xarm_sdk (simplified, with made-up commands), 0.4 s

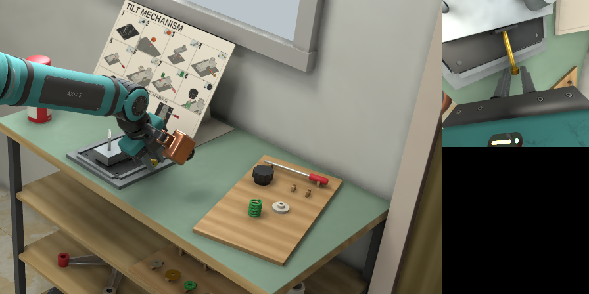R 560 -53 41, 46 -8 -89, 87 -14 46, 22. Camera -689 -954 962, 76 44 -49, 54 -83 10
arm.set_servo_cartesian([559.6, -53.4, 41.2, 152.3, 0.3, 80.9])
arm.set_gripper_position(173)

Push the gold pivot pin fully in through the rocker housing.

arm.set_servo_cartesian([558.4, -62.1, 41.1, 152.3, 0.2, 80.9])
